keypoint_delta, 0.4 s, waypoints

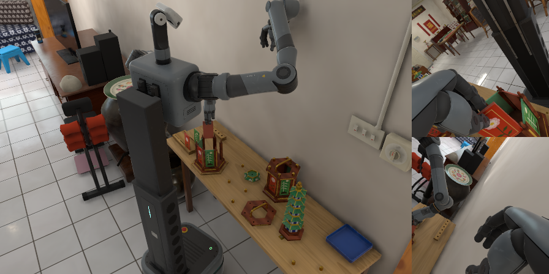R 271 595 1515, 1 100 0, -44 0 90, 38, tips 17 20 123, 26 74 125, 6 74 124, -13 40 67. L -35 1077 1612, 0 99 -12, -1 12 99, 0, tips 17 -40 124, 24 -55 125, 6 -55 124, -14 -42 56. Base. Camera 1345, -3 59 80, 100 4 0

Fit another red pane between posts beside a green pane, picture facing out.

R500500500502500496498500504t500500500i500500500m500499500r500500500 L500556499t503484494i499509496m500507497r500500500 B500500500
